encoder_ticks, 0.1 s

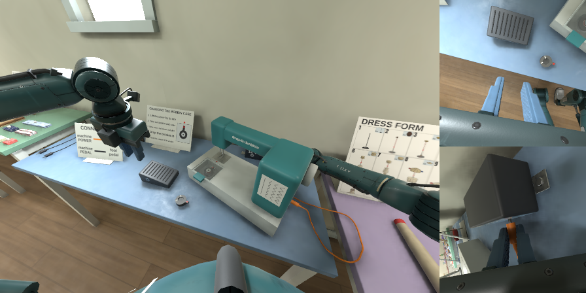R joints 63 42 -82 64 -61 28 19, 650 -207 32, 55 58 -60, -17 -63 -76, 12. L joints 111 59 -95 118 93 -97 44, 417 262 258, 17 12 -98, -24 -96 -16, 28. Torso joints 309. Base. Head 3 38. Camera 115 5 529, 79 4 -61, 5 -100 0
2764,2525,1111,2778,1350,2367,2259,12,3307,2717,964,3392,3111,943,2545,28,309,0,0,2048,2081,2480

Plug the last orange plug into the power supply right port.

2764,2516,1114,2761,1352,2368,2255,0,3307,2716,963,3390,3111,944,2544,28,308,0,0,2048,2081,2480
